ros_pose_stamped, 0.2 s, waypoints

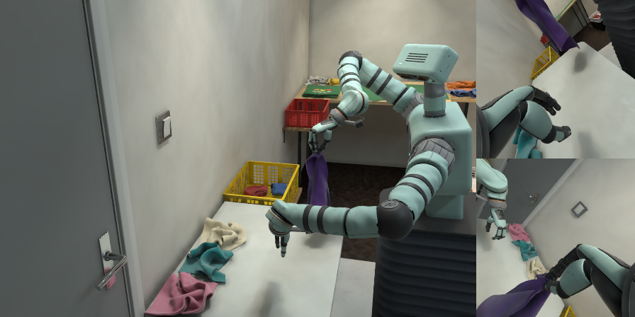R 401 77 463, 18 9 -98, 89 40 20, 0, tips 10 25 104, 17 37 104, 6 39 105. L 459 355 240, 1 -4 -100, -34 94 -4, 32, tips 13 -17 104, 18 -61 105, 3 -62 105. Base. Camera 214 1523 997, 28 -89 -36, -96 -29 -3
right_pose: {position: {x: 0.4012, y: 0.0773, z: 0.4633}, orientation: {x: 0.540, y: 0.835, z: 0.086, w: 0.054}}
right_gripper: {position: 0.0000}
right_thumb: {thumb_x: 0.0100, thumb_y: 0.0251, thumb_z: 0.1042}
right_index: {index_x: 0.0171, index_y: 0.0366, index_z: 0.1035}
right_middle: {middle_x: 0.0063, middle_y: 0.0387, middle_z: 0.1055}
left_pose: {position: {x: 0.4593, y: 0.3549, z: 0.2403}, orientation: {x: -0.175, y: 0.984, z: -0.020, w: 0.001}}
left_gripper: {position: 0.0318}
left_thumb: {thumb_x: 0.0128, thumb_y: -0.0172, thumb_z: 0.1042}
left_index: {index_x: 0.0176, index_y: -0.0614, index_z: 0.1052}
left_middle: {middle_x: 0.0033, middle_y: -0.0619, middle_z: 0.1051}
base: {forward: 0.0000, left: 0.0000, turn_left: 0.000}

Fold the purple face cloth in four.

right_pose: {position: {x: 0.3992, y: 0.0716, z: 0.4537}, orientation: {x: 0.545, y: 0.834, z: 0.070, w: 0.045}}
right_gripper: {position: 0.0003}
right_thumb: {thumb_x: 0.0148, thumb_y: 0.0459, thumb_z: 0.0973}
right_index: {index_x: 0.0160, index_y: 0.0258, index_z: 0.0982}
right_middle: {middle_x: 0.0039, middle_y: 0.0308, middle_z: 0.1010}
left_pose: {position: {x: 0.4594, y: 0.3548, z: 0.2404}, orientation: {x: -0.175, y: 0.984, z: -0.020, w: 0.002}}
left_gripper: {position: 0.0319}
left_thumb: {thumb_x: 0.0122, thumb_y: -0.0169, thumb_z: 0.1050}
left_index: {index_x: 0.0175, index_y: -0.0612, index_z: 0.1051}
left_middle: {middle_x: 0.0040, middle_y: -0.0614, middle_z: 0.1053}
base: {forward: 0.0000, left: 0.0001, turn_left: 0.000}
